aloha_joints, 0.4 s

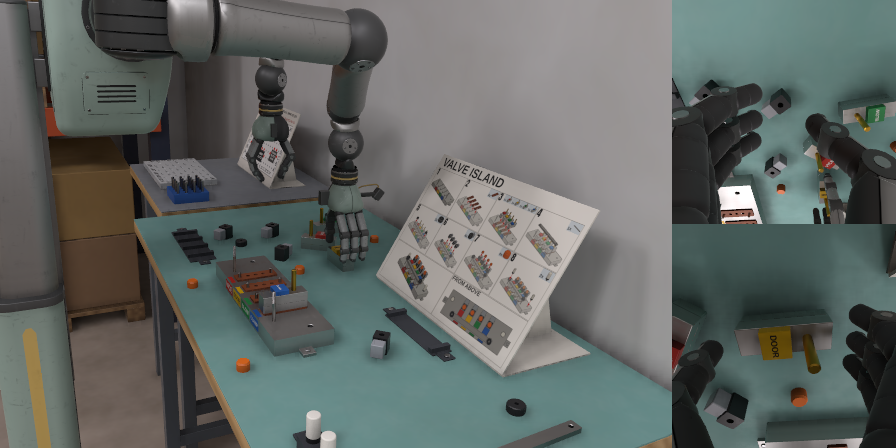R joints 89 1 -121 77 -59 5 -102, 520 13 47, -1 0 -100, 0 -100 0, 102, tips 0 -61 145, 23 59 147, 0 59 147, -23 59 147. L joints 103 55 -119 117 -71 -1 -39, 449 291 154, 0 0 -100, 99 -16 0, 35, tips 0 27 145, 23 -26 147, 0 -25 147, -23 -26 147. Torso joints 870. Base. Camera -54 -1141 534, 41 85 -32, 90 -42 4
[1.805, 0.956, -2.079, 2.044, -1.231, -0.022, -0.687, 0.28, 0.000, 0.027, 0.145, 0.023, -0.026, 0.147, 0.000, -0.025, 0.147, -0.023, -0.026, 0.147, 1.546, 0.013, -2.114, 1.344, -1.034, 0.095, -1.778, 0.81, 0.000, -0.061, 0.145, 0.023, 0.059, 0.147, 0.000, 0.059, 0.147, -0.023, 0.059, 0.147, 0.870, 0.000, 0.000, 0.000]

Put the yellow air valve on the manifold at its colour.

[1.805, 0.956, -2.079, 2.044, -1.231, -0.022, -0.687, 0.28, 0.000, 0.027, 0.145, 0.023, -0.026, 0.147, 0.000, -0.026, 0.147, -0.023, -0.026, 0.147, 1.518, 0.005, -2.129, 1.318, -1.013, 0.081, -1.789, 0.80, 0.000, -0.061, 0.145, 0.023, 0.058, 0.147, 0.000, 0.058, 0.147, -0.023, 0.059, 0.147, 0.870, 0.000, 0.000, 0.000]
